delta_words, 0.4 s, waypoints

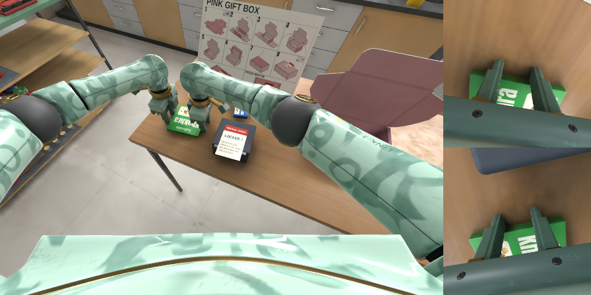R -60 523 395, 3 100 -1, -27 0 -96, 36. L -198 522 432, -4 100 1, 27 0 96, 36. Base. Head 0 60. Camera 1335, 0 87 50, 100 0 0

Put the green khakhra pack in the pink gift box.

R left 5 up 18 near 1 tipleft 1 close 1 L right 6 up 17 near 1 tipright 1 close 1 E499500
